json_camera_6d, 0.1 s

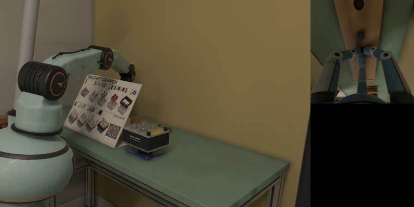R -169 60 1729, -5 97 23, 99 2 14, 9, tips 0 -13 146, 11 6 146, -11 6 146. Base. Camera 472, 5 -98 -22
{"arm": {"position": [-0.169, 0.060, 1.729], "rotation": [-0.128, -0.231, 0.965, 0.991, 0.016, 0.135], "gripper": 0.009, "thumb": [0.000, -0.013, 0.146], "index": [0.011, 0.006, 0.146], "middle": [-0.011, 0.006, 0.146]}, "base": [0.000, 0.000, 0.000]}

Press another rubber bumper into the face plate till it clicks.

{"arm": {"position": [-0.169, 0.053, 1.727], "rotation": [-0.128, -0.231, 0.964, 0.991, 0.015, 0.135], "gripper": 0.000, "thumb": [0.000, -0.002, 0.141], "index": [-0.003, -0.002, 0.138], "middle": [0.002, -0.001, 0.138]}, "base": [0.000, 0.000, 0.000]}
